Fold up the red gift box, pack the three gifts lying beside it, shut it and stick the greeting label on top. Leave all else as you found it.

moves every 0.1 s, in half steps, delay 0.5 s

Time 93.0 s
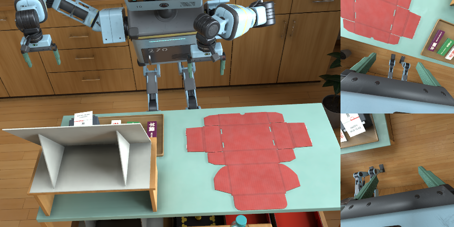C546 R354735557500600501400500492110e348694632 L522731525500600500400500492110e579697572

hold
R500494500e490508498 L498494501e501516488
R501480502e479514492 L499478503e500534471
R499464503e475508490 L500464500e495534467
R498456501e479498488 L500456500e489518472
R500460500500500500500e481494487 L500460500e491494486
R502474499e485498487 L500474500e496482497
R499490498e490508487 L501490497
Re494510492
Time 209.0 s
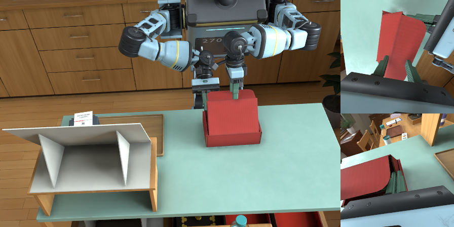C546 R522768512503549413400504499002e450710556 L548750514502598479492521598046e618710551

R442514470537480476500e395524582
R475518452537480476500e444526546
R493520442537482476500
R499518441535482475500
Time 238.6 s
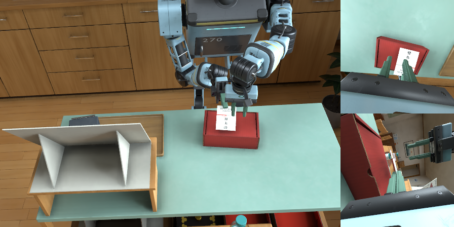C546 R541765513508500400500400500000e502809619 L549755491499600500401499512030e596712551

L496532500
L500526500
L500520500
L500514500
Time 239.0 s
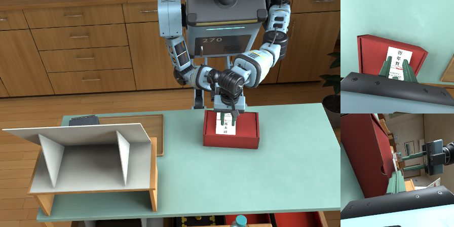C546 R541771512509500400500400500000e500810622 L541769492500600500401500511030e590719551

L500510500
hold
hold
R500498500501500502514
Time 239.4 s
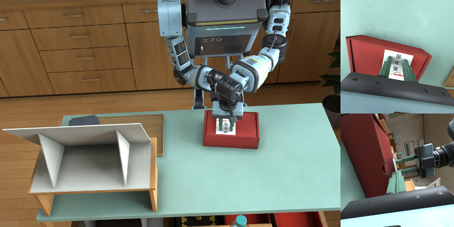C546 R541771512509500400500400500000e500810623 L540776492500600500401500511030e590723551

R501492502
R499494512
R498500523500500500500 L500506500
R493498541 L502494504
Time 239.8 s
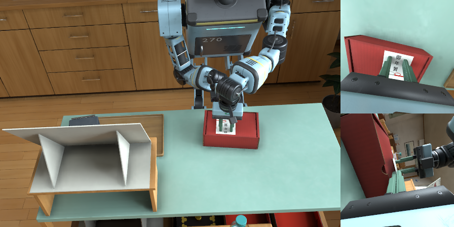C546 R541771512509500400499400500000e500810623 L540776492500600499401500511030e590724551

R483496550500498500500 L506482513
R459494539500486500500 L505478535
R436492523500472500500 L505488553
R423488505500466500500e320492460 L503510540e544498495
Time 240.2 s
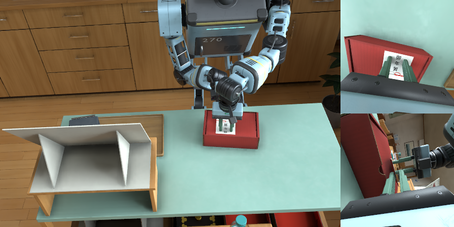C546 R541770514509500400500400500014e500810623 L540776493500600500401500512030e590724551

R421484493499464498500 L502524519
R423482485497464499500 L501524506
R424482483498464501500 L499518503
R426484479500464500500 L500510500
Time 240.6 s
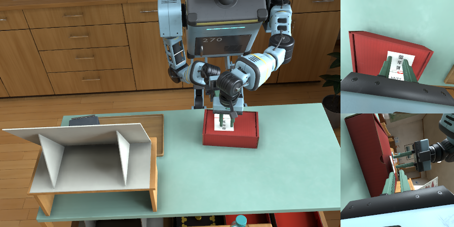C546 R533769523519500402500400500014e484812628 L541773499500600499401500511030e600723549

R429484476500466500500
R435486475500468500500 L501496506
R443488478500472500500 L502480514
R455488484500478500500 L505474533
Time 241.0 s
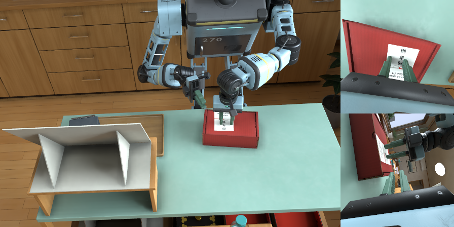C546 R519766521542499409500400501014e453806621 L541777502500600499401500511030e602723549

R469492490500484500500 L507486552
R484496494 L504508542
L502524519
R499502498 L501526506
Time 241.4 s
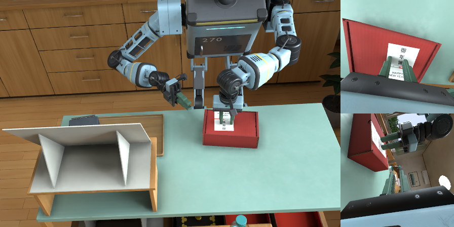C546 R503763516565500424500400500014e415773614 L542775503500600500401500511030e604723549

L501516502
L500508500
hold
hold
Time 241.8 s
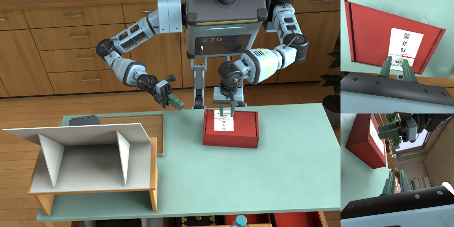C546 R498762515570500428500400500014e410762612 L542775511499600499401500511030e609722549

hold
R500500500500500500540 L500488500e498484501
R500500500500500500540 L502464499502500499540
R500500500500500500540 L510436493500500500540
R500502500500500500540 L525424486500500500540
R500500500500500500532 L543424478500498500534
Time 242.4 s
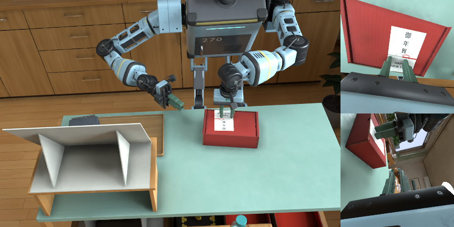C546 R498762515570500428500400500014e410762612 L543777511499600500401499511030e610724549

L557438471
L568448466
L571456462
L574464461e533476509
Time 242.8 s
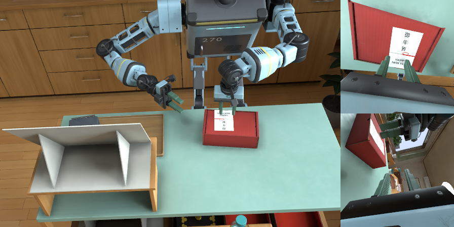C546 R498762515570500428500400500055e410762612 L544767510500600500401500511053e611717549

L576470460e530482508
L569474463e523486507
L558480468e519494507
L546486476e512498503
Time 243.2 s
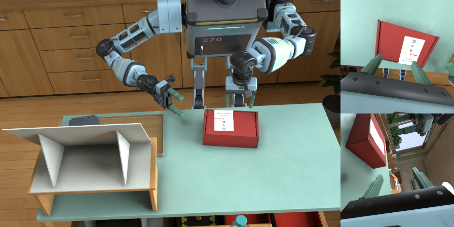C546 R498762515570500428500400500080e410762612 L557754504500600500401499511080e617713550

L532492483e505494502
L515498491e504496503
L505500497
L500500500
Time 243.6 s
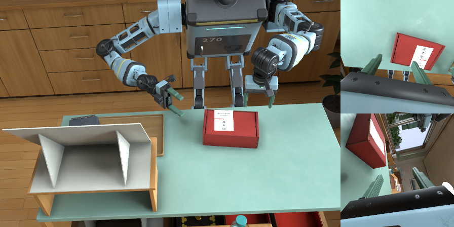C546 R498762515570500428500400500080e410762612 L572748496499600500401499511080e623709552

hold
hold
hold
L453514504500502500460
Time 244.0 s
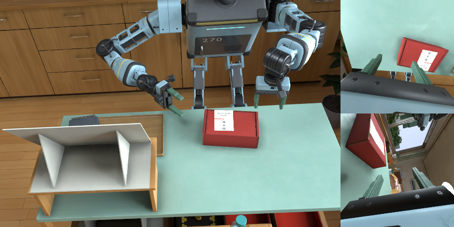C546 R498762515570500428500400500080e410762612 L578746493500600500401500511080e624709552

L408528510500502500460
L387540513500500500460
L395544512500500500472
L401554511
L408564510e425528500
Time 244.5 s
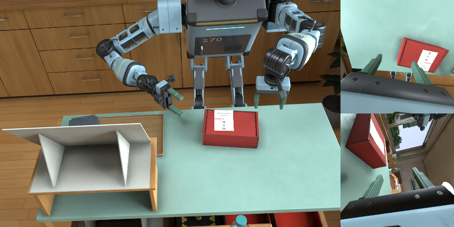C546 R499762515570500428500400500080e410762612 L575747493500600500401500511072e621709551

L426570508e441530501
L447570505e460530503
L470558503e478530501
L486542502
